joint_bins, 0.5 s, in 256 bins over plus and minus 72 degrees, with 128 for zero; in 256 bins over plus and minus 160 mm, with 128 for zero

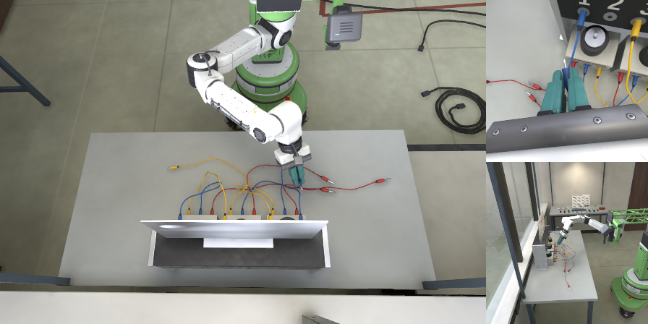R joints 49 104 -79 91 -89 68 23, 924 49 260, 53 22 -82, 39 -92 -1, 11. Torso joints 293. Base. Camera 1250 -87 1181, -39 -4 -92, 0 100 -4

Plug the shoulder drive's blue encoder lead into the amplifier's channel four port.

133 127 120 111 119 128 140 1 128 128 128 128
